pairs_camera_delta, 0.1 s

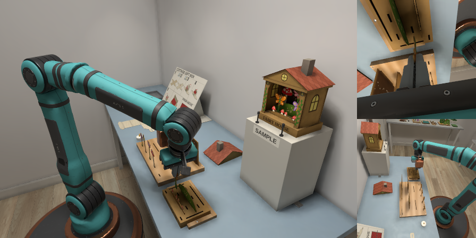R -9 184 741, -10 74 67, -91 21 -37, 1. Camera 587, -3 -90 -44

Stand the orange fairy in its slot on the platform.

position x=+6 y=+13 z=-3 rotation rx=-0.3 ry=+0.1 rz=-0.1 grip=-1
